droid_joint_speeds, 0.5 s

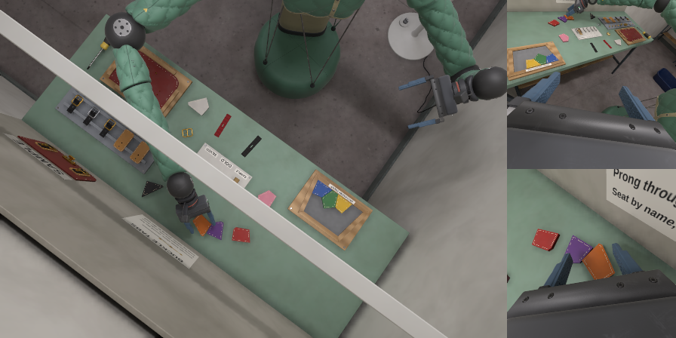R joints 96 48 -108 79 -87 28 5, 1048 -343 47, 67 34 -66, 46 -89 0, 74. L joints 38 45 2 130 -78 91 -5, 588 263 295, 26 -80 -54, -93 -35 7, 110. Torso joints 543. Base. Camera 908 -179 1259, -8 0 -100, -12 99 1

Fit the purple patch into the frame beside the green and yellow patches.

[-0.04, -0.03, 0.01, -0.05, 0.01, -0.02, -0.03, 0.35, 0.00, 0.00, 0.00, 0.00, 0.00, 0.00, 0.00, 0.00, 0.000, 0.000, 0.000, 0.000]
